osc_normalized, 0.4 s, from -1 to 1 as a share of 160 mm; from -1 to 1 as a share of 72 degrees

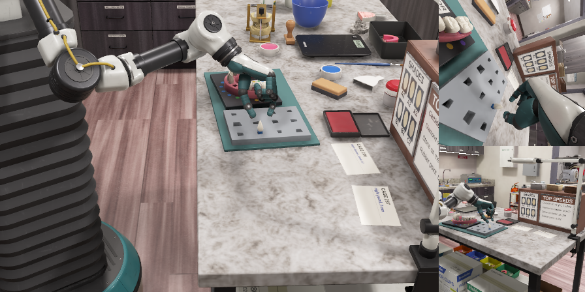R 407 -563 80, -16 -48 -86, 90 -43 7, 13, tips 15 27 124, 15 67 126, 7 44 74, -10 40 66, -22 39 60. Base. Camera -281 -1456 706, 46 71 -54, 84 -54 1

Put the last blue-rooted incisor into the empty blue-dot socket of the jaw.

[0.005, 0.001, -0.067, 0.000, 0.000, -0.007, 0.74, 0.000, 0.000, 0.000, 0.000, 0.000, 0.000, 0.000, 0.000, 0.000, 0.000, 0.000, 0.000, 0.000, 0.000, 0.000, 0.000, 0.000, 0.000]
